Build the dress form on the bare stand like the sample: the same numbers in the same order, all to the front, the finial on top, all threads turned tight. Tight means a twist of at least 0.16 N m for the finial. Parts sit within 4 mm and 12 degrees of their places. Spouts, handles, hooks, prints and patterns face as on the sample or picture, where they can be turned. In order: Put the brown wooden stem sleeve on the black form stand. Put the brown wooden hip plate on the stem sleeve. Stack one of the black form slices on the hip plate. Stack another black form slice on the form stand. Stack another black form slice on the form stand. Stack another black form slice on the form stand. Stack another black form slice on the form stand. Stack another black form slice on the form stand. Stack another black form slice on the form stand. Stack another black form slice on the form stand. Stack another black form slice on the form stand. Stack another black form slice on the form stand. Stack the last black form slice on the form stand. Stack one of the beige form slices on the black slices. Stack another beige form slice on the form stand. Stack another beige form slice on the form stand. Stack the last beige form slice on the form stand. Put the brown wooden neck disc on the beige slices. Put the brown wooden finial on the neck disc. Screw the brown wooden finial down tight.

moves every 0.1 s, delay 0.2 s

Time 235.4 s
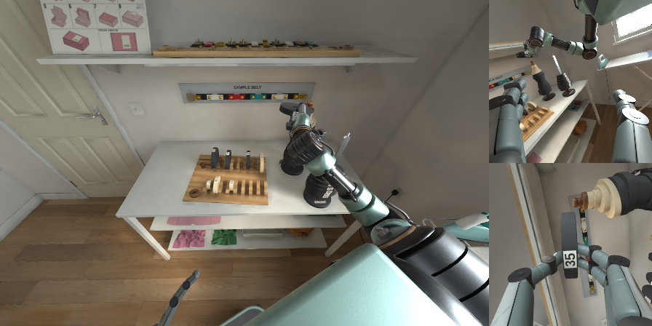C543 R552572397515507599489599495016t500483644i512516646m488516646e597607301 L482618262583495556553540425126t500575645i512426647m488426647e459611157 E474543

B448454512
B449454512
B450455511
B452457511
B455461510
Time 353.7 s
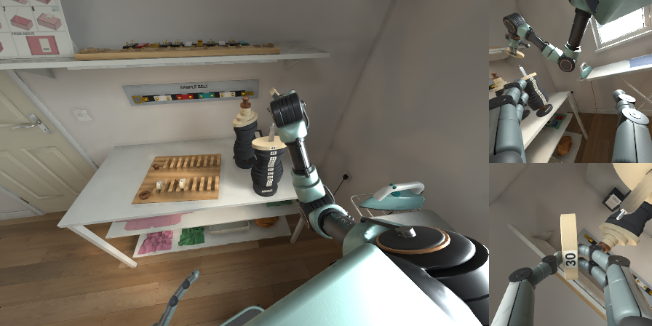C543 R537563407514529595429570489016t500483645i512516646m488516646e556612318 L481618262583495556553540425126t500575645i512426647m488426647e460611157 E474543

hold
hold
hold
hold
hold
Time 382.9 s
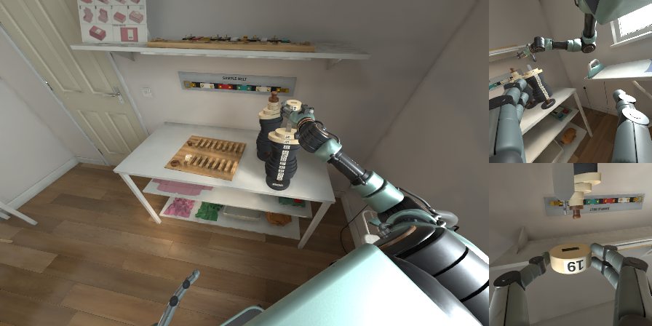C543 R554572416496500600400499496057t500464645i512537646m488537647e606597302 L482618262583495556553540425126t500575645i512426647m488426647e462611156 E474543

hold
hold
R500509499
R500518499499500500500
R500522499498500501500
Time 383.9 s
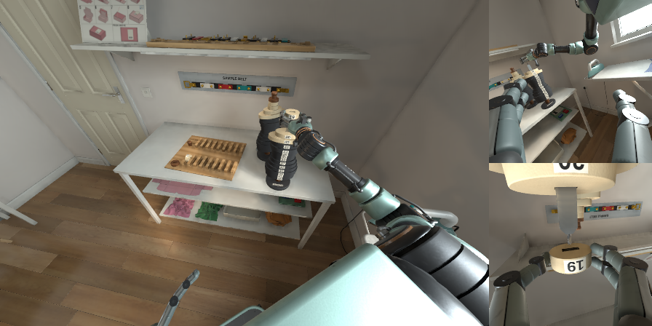C543 R554583417496502600400499496057t500464645i512537646m488537647e606601299 L482618262583495556553540425126t500575645i512426647m488426647e462611156 E474543

hold
hold
R499498499
hold
R499498499
R499498498
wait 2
R500500499
R500502498500501500500
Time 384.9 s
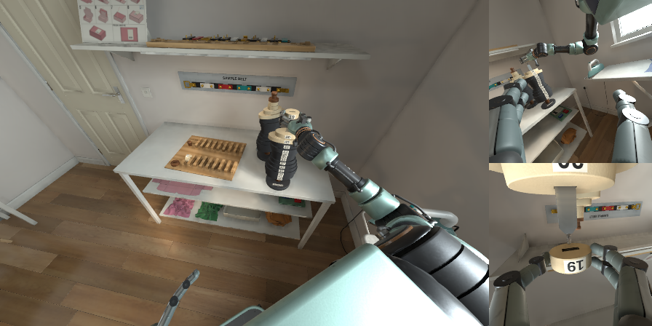C543 R554582417496502600400499496057t500464645i512537646m488537647e605601299 L482618262583495556553540425126t500575645i512426647m488426647e462611156 E474543

R499506498
R499510498
R499511499
R500510499
R500508499
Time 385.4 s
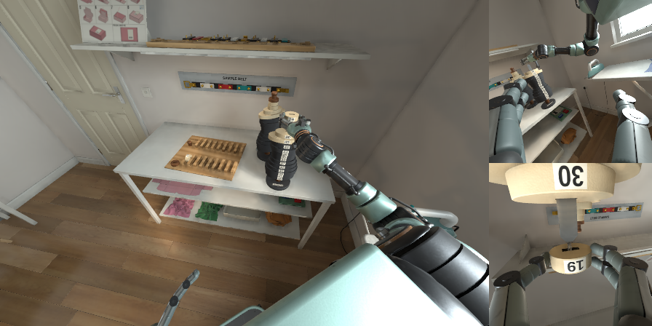C543 R554586417496502600400499496057t500464645i512537646m488537647e604603298 L482618262583495556553540425126t500575645i512426647m488426647e462611156 E474543

R500507498
R499506498
R499506499
hold
hold
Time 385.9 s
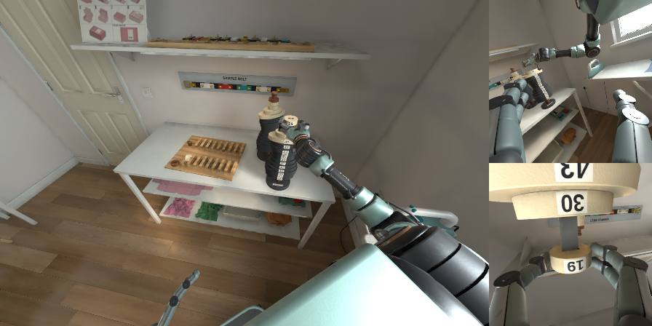C543 R554591417497502600400499497057t500464645i512537646m488537647e603606296 L482618262583495556553540425126t500575645i512426647m488426647e462611156 E474543

hold
R500508498
R499517498
R499519499
R499515498
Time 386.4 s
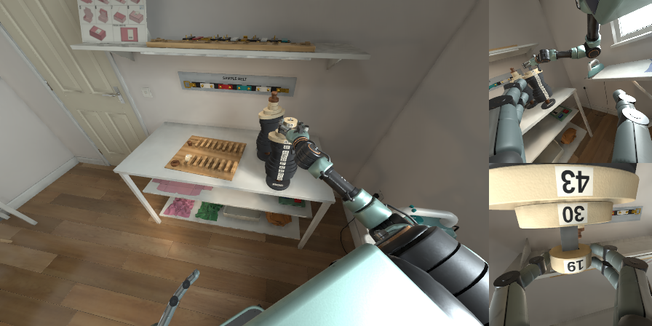C543 R554594417496502600400499496057t500464645i512537646m488537647e602607295 L482618262583495556553540425126t500575645i512426647m488426647e462611156 E474543

R499508498
hold
hold
hold
R500497499t500512498i500490499m500490499
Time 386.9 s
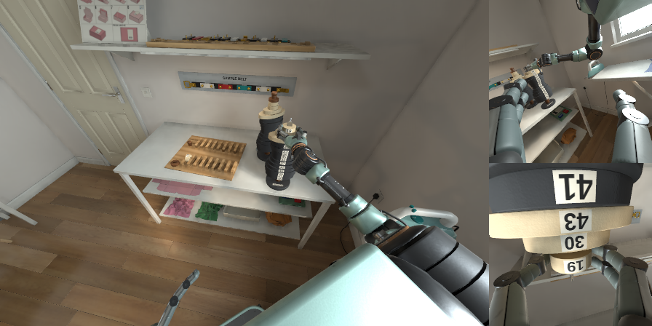C543 R554599417497502600400499497057t500464645i512537646m488537647e600611293 L482618262583495556553540425126t500575645i512426647m488426647e462611156 E474543

Rt500499500i500499500m500499500
Rt500498500i500501500m500501500
R499498497t500498500i500503500m500503500
R500497487t500498500i500504500m500504500
R501495475t500492500i500508500m500508500
R502492463500501501500t500491500
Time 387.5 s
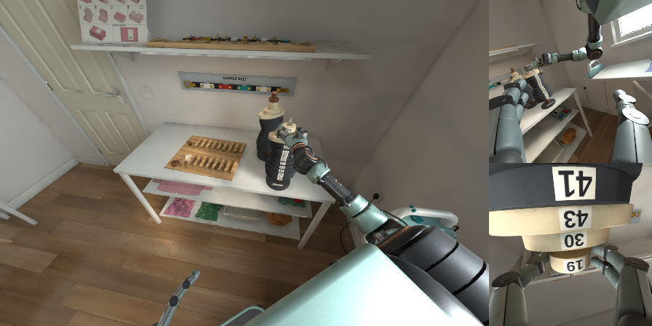C543 R554599416496502600400499497062t500460645i512539647m488539647e600611293 L482618262583495556553540425126t500575645i512426647m488426647e462611156 E474543

R502490457499502504500t500493500
R503493464498504509500t500497500
R504497476497507514500
R506500486497510516500
R506502489497510517500
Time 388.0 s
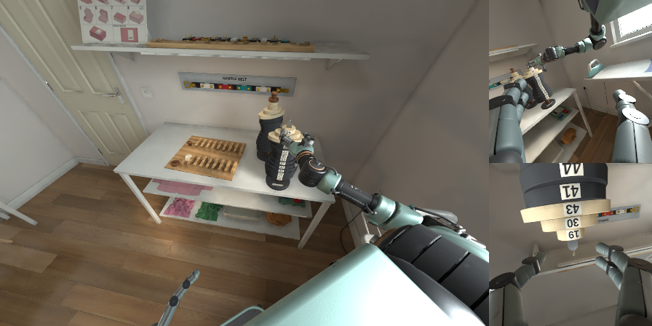C543 R556596399500504600401490501077t500452646i512546647m488546647e614598289 L482618262583495556553540425126t500575645i512426647m488426647e462611156 E474543

R506503490497510517500
R507504490496510517500
R507506491496510517500
R506506492496510516500
R504508492496511516500
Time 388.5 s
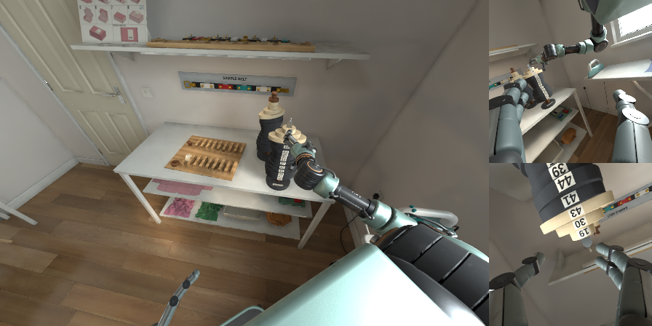C543 R560598393516513598410461520077t500452646i512546647m488546647e612602287 L482618262583495556553540425126t500575645i512426647m488426647e462611156 E474543

R503509492495510516500
R502510492495510516500
R501510492495510516500
R499512492495510517500
R497512492495510516500
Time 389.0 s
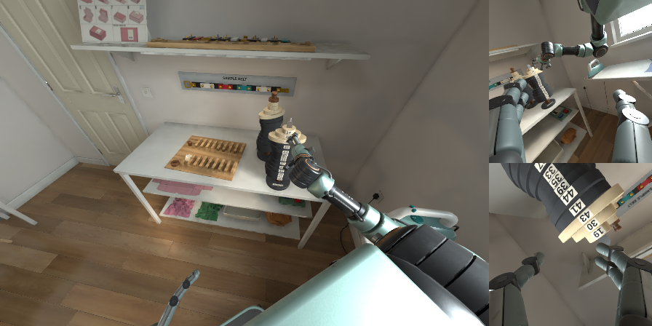C543 R562604389528528592431439539077t500452646i512546647m488546647e605609287 L482618262583495556553540425126t500575645i512426647m488426647e462611156 E474543

R495513493494510515500
R494514493494510516500
R491515493494510516500
R489514493494509516500
R487514493493509516500
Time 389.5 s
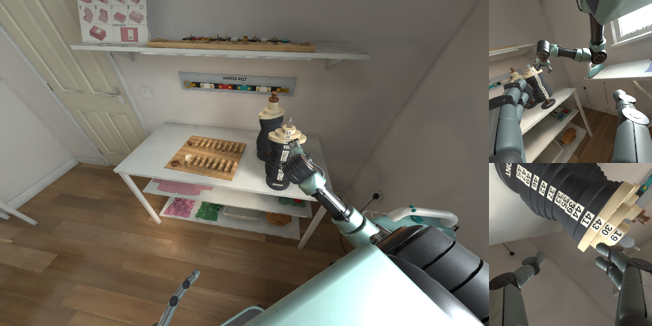C543 R560612386533546583460427556077t500452646i512546647m488546647e594618287 L482618262583495556553540425126t500575645i512426647m488426647e462611156 E474543

R485515494493509516500
R482515495492509516500
R479515495492508516500
R476514496491508515500
R473514497491508515500
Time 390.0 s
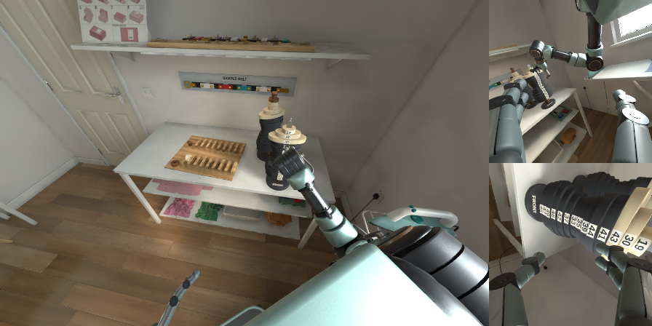C543 R552620383529565570492429570077t500452646i512546647m488546647e580624290 L482618262583495556553540425126t500575645i512426647m488426647e462611156 E474543

R469514498491508515500
R466514499490507515500
R462514500489507515500
R458515502489507515500
R453516505489507514500
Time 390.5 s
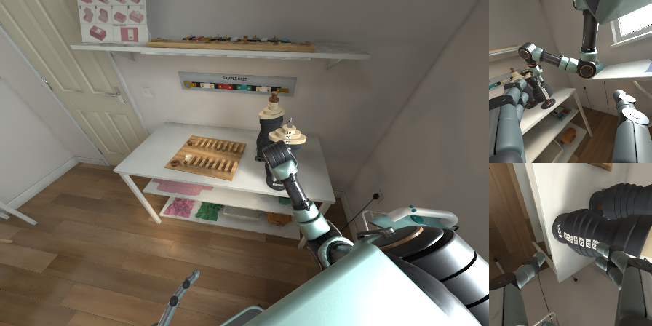C543 R536629382517583554521444580077t500452646i512546647m488546647e562626295 L482618262583495556553540425126t500575645i512426647m488426647e462611156 E474543

R451518508488506512500
R453521512489505508500
R458524514491505506500
R466529516493504503500
R477532517495503499500
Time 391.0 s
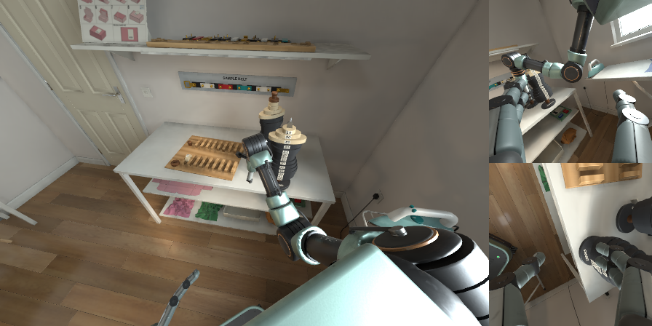C543 R511640386505594534540467586077t500452646i512546647m488546647e541622302 L482618262583495556553540425126t500575645i512426647m488426647e463611156 E474543

R489535518498502496500
R499536518500502495500
R506530514501501495500
R509521509501500495500
R506510504
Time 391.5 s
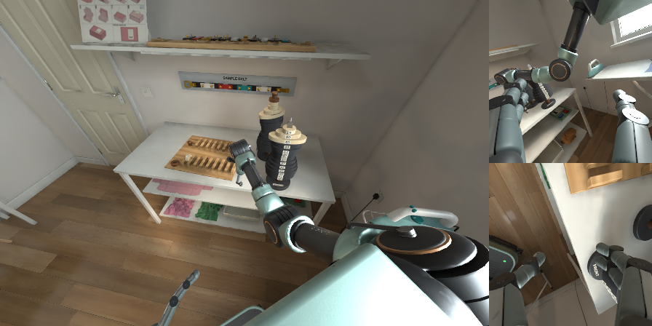C543 R503656394509596527544472585077t500452646i512546647m488546647e531615308 L482618262583495556553540425126t500575645i512426647m488426647e463611156 E474543

R503503501
hold
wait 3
R501500499
R502500500
hold
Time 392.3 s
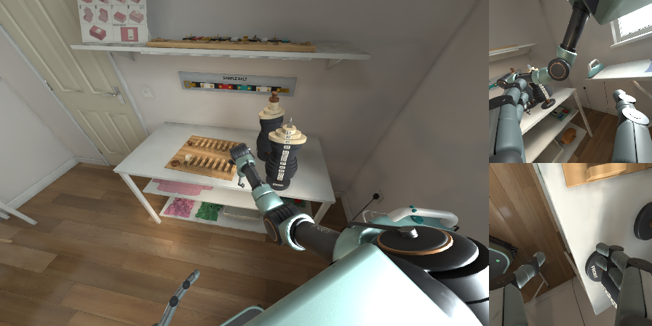C543 R505662397513595528542469585077t500452646i512546647m488546647e531614309 L482618262583495556553540425126t500575645i512426647m488426647e463611156 E474543

hold
hold
B502500501
B509502503
B519504506
B530506508
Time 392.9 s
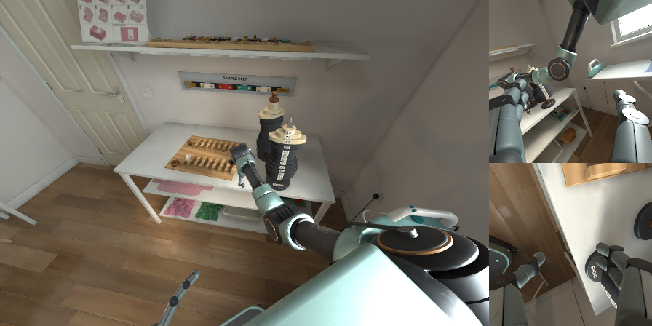C543 R505662397513595528542469585077t500452646i512546647m488546647e531614309 L482618262583495556553540425126t500575645i512426647m488426647e463611156 E474543

B540507511
B548509514
B555511517
B560512518
B564513519
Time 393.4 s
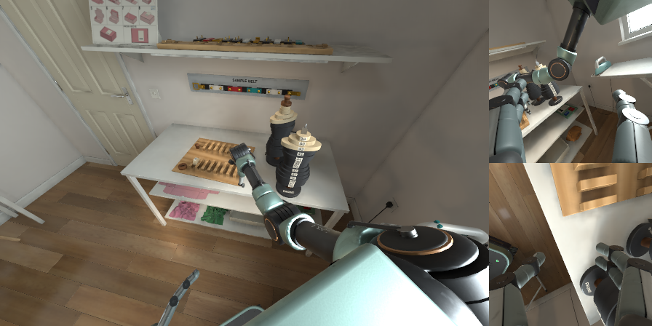C543 R505662398513595528542469585077t500452646i512546647m488546647e531614310 L482618262583495556553540425126t500575645i512426647m488426647e462611156 E474543

B567514521
B569514521
B569514521
B565513519
B562513519
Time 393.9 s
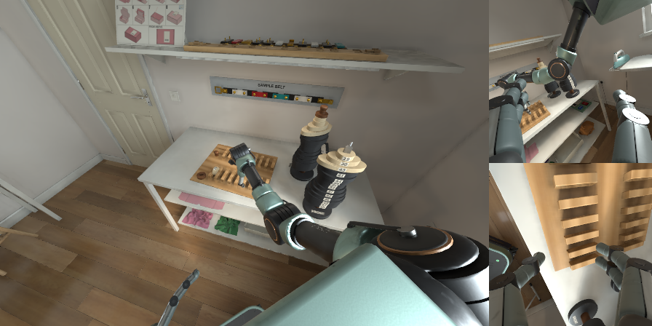C543 R505662397513595528542469585077t500452646i512546647m488546647e531614310 L482618262583495556553540425126t500575645i512426647m488426647e462611156 E474543

B557511517
B552510516
B544509513
B534507511
R501498498 B524505507
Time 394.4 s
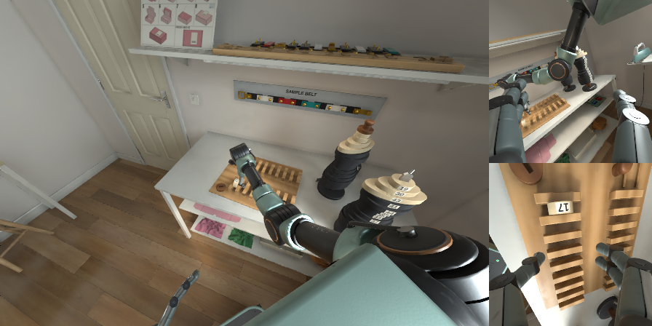C543 R506662397514595528542469585077t500452646i512546647m488546647e532614309 L482618261583494556553540425126t500575645i512426647m488426647e463611155 E474543

B515502505
hold
hold
hold
hold
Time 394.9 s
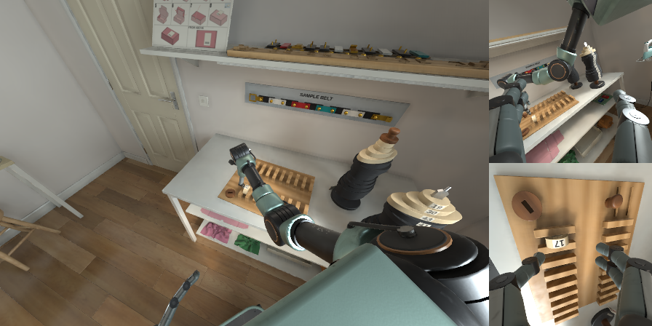C543 R506662396514595528542469585077t500452646i512546647m488546647e532615308 L483618261583494556553540425126t500575645i512426647m488426647e464610154 E474543

hold
hold
hold
hold
R500507497t500502500i500498500m500499500
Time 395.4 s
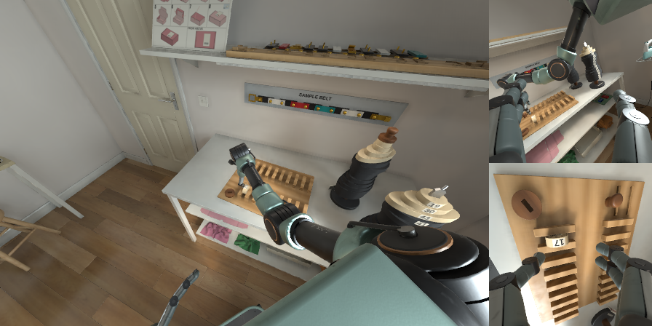C543 R505662397514595528542469585077t500452646i512546647m488546647e532614309 L482618262583495556553540425126t500575645i512426647m488426647e463611156 E474543

R498516496501499501500t500503500m500498500
R497526496t500510500i500493500m500493500
R498532496t500501500i500499500m500499500
R499534497t500510499i500492499m500492499
R500530498t500499500i500499500m500499500
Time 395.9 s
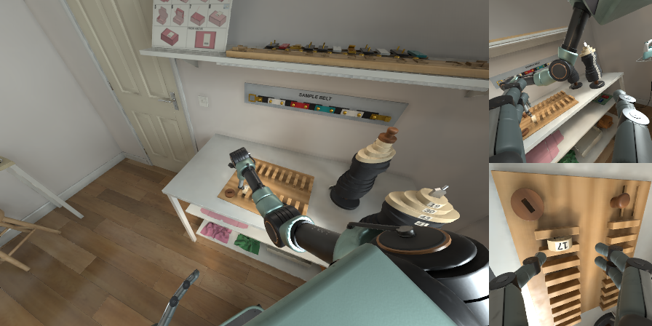C543 R505667397513595528542469585074t500454646i512545647m488545647e531615308 L482618262583495556553540425126t500575645i512426647m488426647e463611156 E474543

R500522499
R500515499i500502500
R500508499
Ri500501500
hold
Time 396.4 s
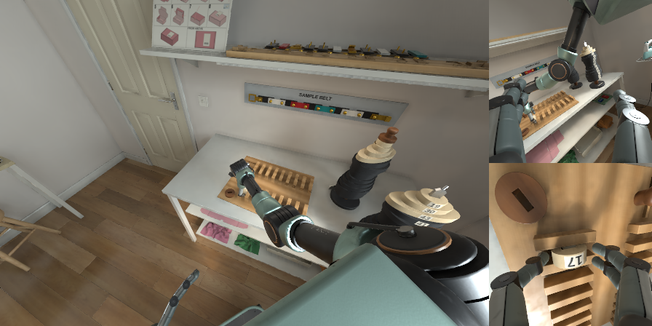C543 R504683396513595528542469585065t500458646i512540646m488541647e531615308 L482618262583495556553540425126t500575645i512426647m488426647e463611156 E474543

hold
R500500500t500504500i500496500m500496500
R500500500499500499500t500512500i500488500m500488500
R500500500i500488500
Rt500512500i500488500m500488500
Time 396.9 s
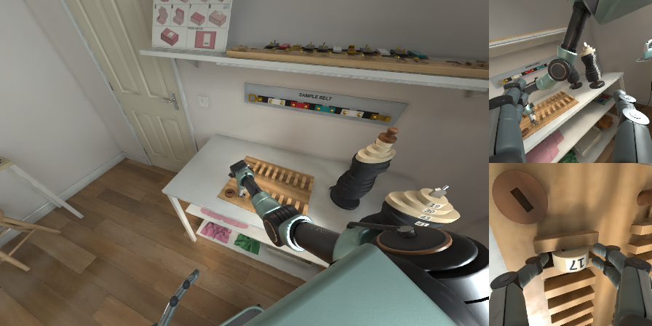C543 R504684396513595528542469585064t500459646i512540646m488540647e531615308 L482618262583495556553540425126t500575645i512426647m488426647e463611156 E474543

Rt500503499i500498500m500498499
Rt500512497i500493498m500492498
Rt500521494i500486497m500485496
Rt500523493i500483496m500482496
Rt500523493i500482496m500481496
R501497499
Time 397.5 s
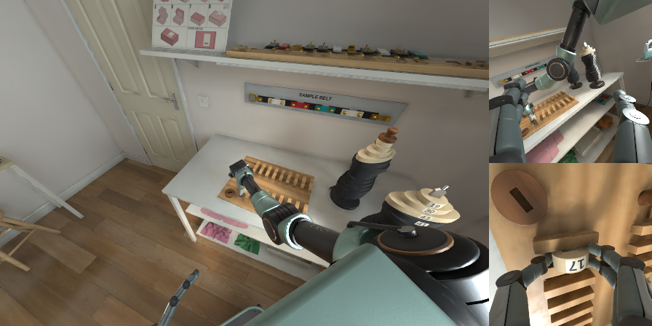C543 R504684396513595528542469586050t500467645i512533646m488533647e530614309 L482618262583495556553540425126t500575645i512426647m488426647e463611156 E474543

R501489499
R500478500
R500465501501499500500
R500454502502497499500
R500449506504492499500
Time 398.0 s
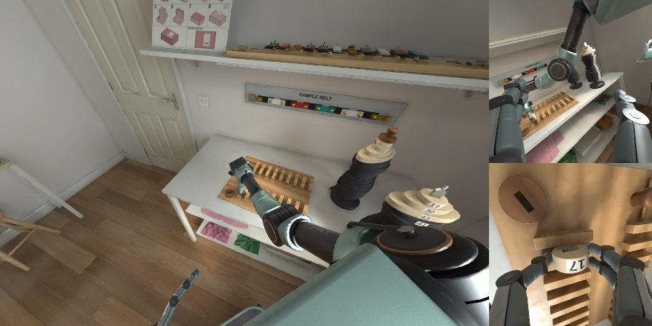C543 R504679396513595528541469586049t500467645i512533646m488533647e531614308 L482618262583495556553540425126t500575645i512426647m488426647e463611156 E474543

R500450509506487498500
R501453510508484497500
R501457509509483497500
R501459508509483496500
R502462507509484496500
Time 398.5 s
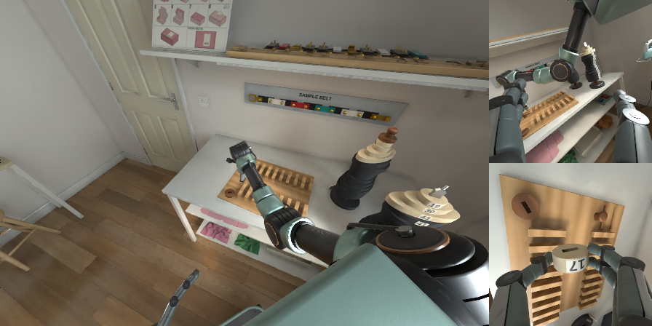C543 R504654400509591540523459588049t500467645i512533646m488533647e532616307 L482618262583495556553540425126t500575645i512426647m488426647e463611156 E474543

R502464506509485495500
R502464505510485495500
R502465503510485494500
R503467502510485493500
R503468501510485493500
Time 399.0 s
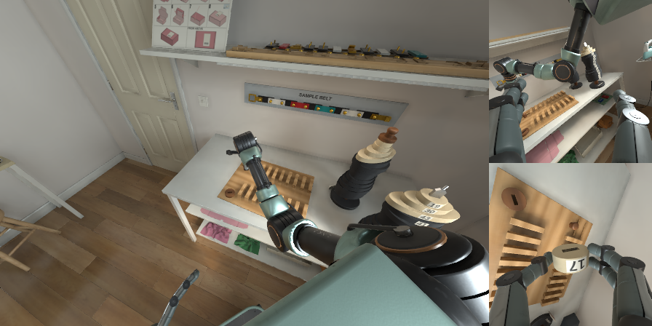C543 R505634404503582557493444582049t500467645i512533646m488533647e534618306 L482618262583495556553540425126t500575645i512426647m488426647e463611156 E474543

R502469501510486493500
R502469500510486493500
R503470499510487492500
R503470498511487491500
R502471497511487491500
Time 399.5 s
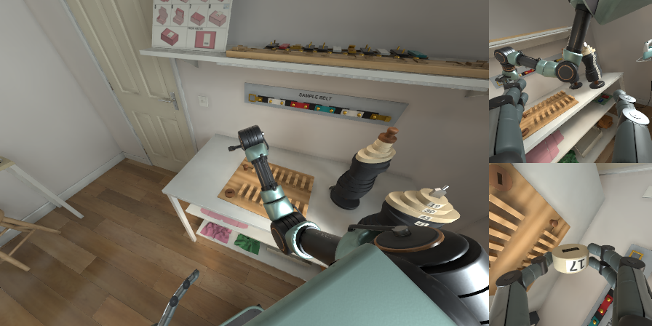C543 R506617406496571570465433565049t500467645i512533646m488533647e537619305 L482618262583495556553540425126t500575645i512426647m488426647e463611156 E474543

R502472496510488491500
R502473496510488491500
R501473495511488490500
R501475495511489490500
R500475495511489490500
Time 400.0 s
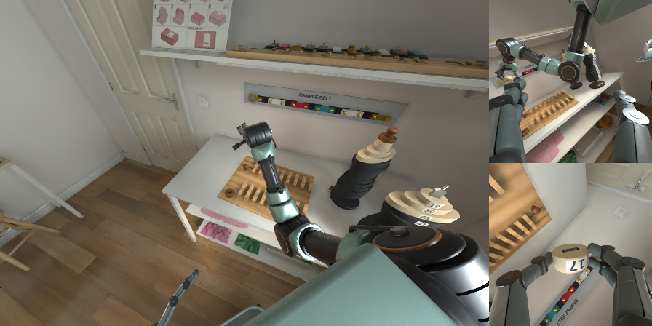C543 R506602405489557581440431541049t500467645i512533646m488533647e539620304 L482618262583495556553540425126t500575645i512426647m488426647e463611156 E474543

R500476494512489490500
R500477493512489490500
R500477493512490489500
R499477493512490489500
R498479493512490489500
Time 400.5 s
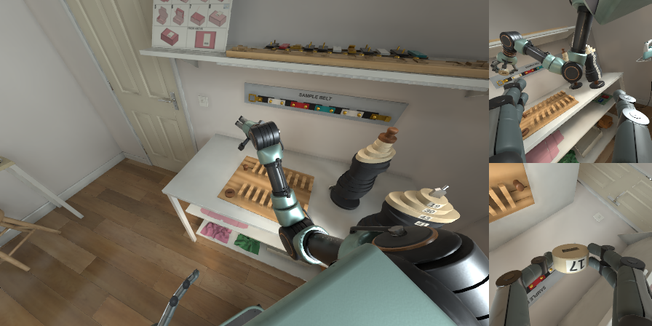C543 R506589402481542589422439513049t500467645i512533646m488533647e543622302 L482618262583495556553540425126t500575645i512426647m488426647e463611156 E474543

R498480492512491489500
R497480492512491489500
R496481491512491489500
R496483491512491489500
R496485492512491490500
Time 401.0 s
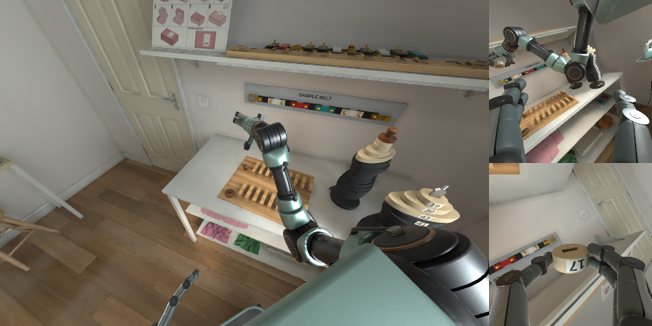C543 R504580399474528592412454489049t500467645i512533646m488533647e546623301 L482618262583495556553540425126t500575645i512426647m488426647e463611156 E474543

R496487494511492491500
R496490495509494493500
R497493496506496496500
R498496497504498498500
hold
